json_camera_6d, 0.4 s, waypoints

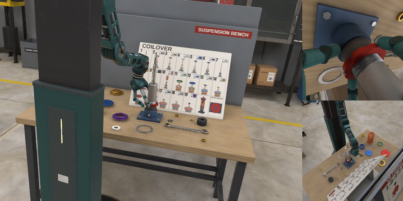R -20 17 1598, 39 91 15, 84 -28 -47, 70, tips 0 -30 149, 44 25 152, -43 25 152. Base. Camera 692, 9 -92 -37
{"arm": {"position": [-0.020, 0.017, 1.598], "rotation": [0.387, -0.311, 0.868, 0.836, -0.279, -0.473], "gripper": 0.070, "thumb": [0.000, -0.030, 0.149], "index": [0.044, 0.025, 0.152], "middle": [-0.043, 0.025, 0.152]}, "base": [0.000, 0.000, 0.000]}

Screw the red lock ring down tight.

{"arm": {"position": [-0.015, 0.013, 1.607], "rotation": [0.746, -0.190, 0.638, 0.615, -0.170, -0.770], "gripper": 0.055, "thumb": [0.000, -0.030, 0.149], "index": [0.022, 0.012, 0.148], "middle": [-0.020, 0.012, 0.147]}, "base": [0.000, 0.000, 0.000]}
